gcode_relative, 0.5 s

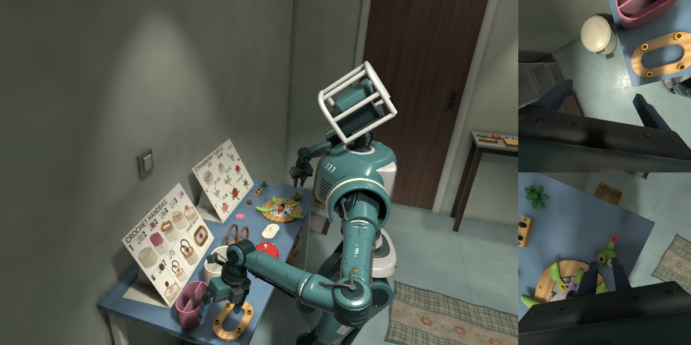R 201 -561 91, 8 -29 -95, -93 -36 3, 26. L 426 417 189, 28 13 -95, -70 -65 -30, 110. Base. Camera 256 1146 1003, 8 -89 -45, -100 -10 2

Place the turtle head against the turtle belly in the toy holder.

T1 G91 G1 X-2.2 Y-1.9 Z-10.0 A-0.2 B-1.3 C-4.8 S25.8
